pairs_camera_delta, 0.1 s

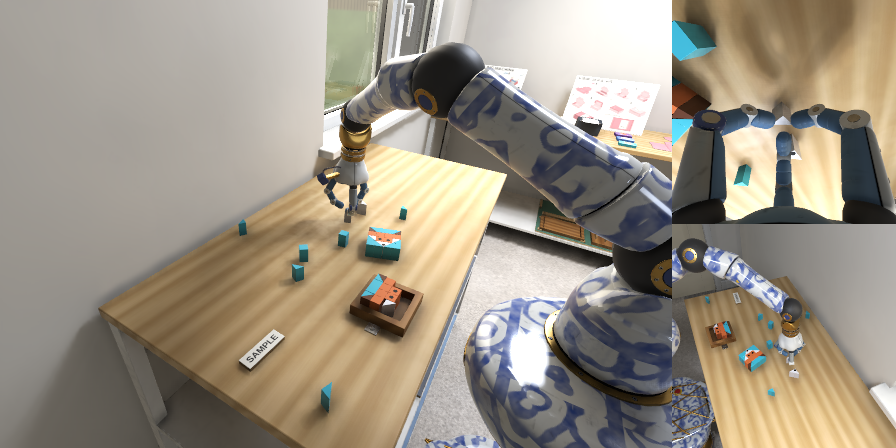R 29 -40 929, -7 82 57, -16 -58 80, 20, tips 0 -19 132, 16 8 133, -15 8 133. Base. Camera 489, 5 -85 -52

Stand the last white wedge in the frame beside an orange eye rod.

position x=+1 y=+0 z=-2 rotation rx=-3.3 ry=+0.1 rz=-1.5 grip=+3 thumb thumb_x=+0 thumb_y=+0 thumb_z=+0 index index_x=+2 index_y=+1 index_z=+0 middle middle_x=-2 middle_y=+1 middle_z=+0
